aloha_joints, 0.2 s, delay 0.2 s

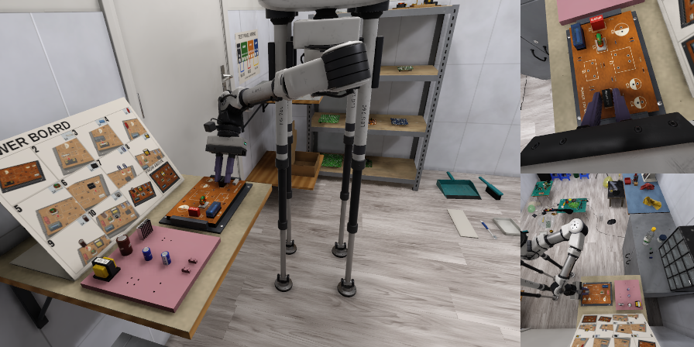R joints -10 105 101 138 117 87 -122, 540 -292 29, 54 -9 -84, -16 -99 0, 21. Torso joints 634. Base. Camera 1258 -48 437, -87 -16 -47, -15 99 -6
[-0.172, 1.841, 1.771, 2.402, 2.046, 1.526, -2.131, 0.19, 0.634, 0.000, 0.000, 0.000]

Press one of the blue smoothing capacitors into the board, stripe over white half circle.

[-0.230, 1.879, 1.707, 2.414, 2.020, 1.488, -2.024, 0.19, 0.634, 0.000, 0.000, 0.000]
